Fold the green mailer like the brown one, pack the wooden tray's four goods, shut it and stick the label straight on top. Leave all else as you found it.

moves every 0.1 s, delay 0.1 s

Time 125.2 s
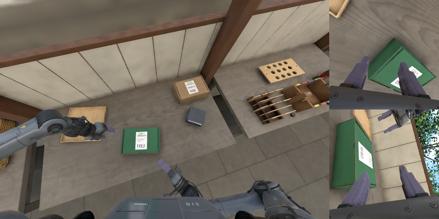C569 R493664237428509569500401512060e610632206 L416666274524597501581479555060e356567222 E500569

done
